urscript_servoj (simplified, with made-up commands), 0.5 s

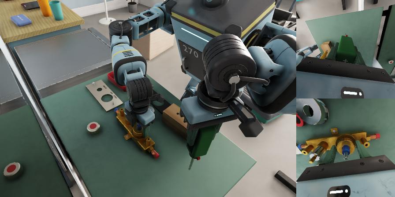R joints 112 -3 -97 71 -90 84 -110, 501 77 905, 0 -1 -100, -8 100 -1, 60. L joints 143 53 -100 93 109 -103 109, 499 327 1137, -1 0 -100, 93 -37 -1, 42. Torso joints 432. Base. Camera 767 456 1517, -45 -56 -69, -79 61 2
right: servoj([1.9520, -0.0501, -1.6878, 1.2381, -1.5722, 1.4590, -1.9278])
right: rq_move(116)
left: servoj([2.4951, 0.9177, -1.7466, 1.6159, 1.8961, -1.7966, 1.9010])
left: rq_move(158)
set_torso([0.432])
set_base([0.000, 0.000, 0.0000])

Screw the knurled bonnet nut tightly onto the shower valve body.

right: servoj([1.9483, -0.0457, -1.6830, 1.2444, -1.5789, 1.4571, -2.8844])
right: rq_move(162)
left: servoj([2.4966, 0.9170, -1.7458, 1.6155, 1.8972, -1.7985, 1.9018])
left: rq_move(186)
set_base([0.000, 0.000, 0.0001])
